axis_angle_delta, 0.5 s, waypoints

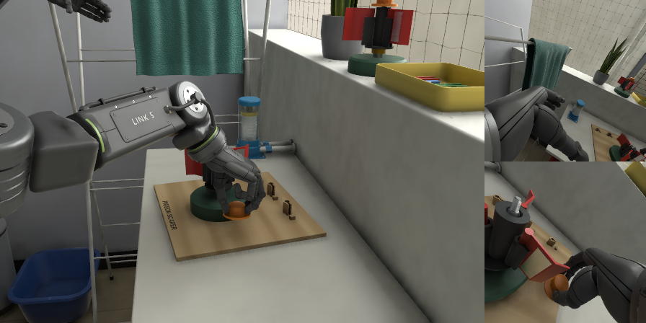R 602 -259 916, 0 0 -100, 98 -22 0, 24, tips 12 19 105, 20 56 105, 6 55 105, -8 34 54, -18 33 49. L 431 266 1209, 36 -78 -51, -90 -44 5, 81, tips 13 10 103, 18 -89 104, 3 -89 105, -11 -90 102, -24 -88 86. Base. Camera 354 -866 1257, 36 86 -37, 92 -38 1

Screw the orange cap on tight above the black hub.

right position: 0.1 2.2 8.8; rotation: 0.01 -0.01 1.00 39.4; gripper: 0.8; thumb: 0.2 1.7 -0.5; index: -0.1 -1.0 -0.3; middle: -0.1 -0.7 -0.3; ring: 0.0 0.0 -0.3; little: 0.1 0.0 -0.3
left position: 0.0 0.0 0.0; rotation: 0.56 -0.80 0.20 0.1
base: 0.0 0.0 0.0
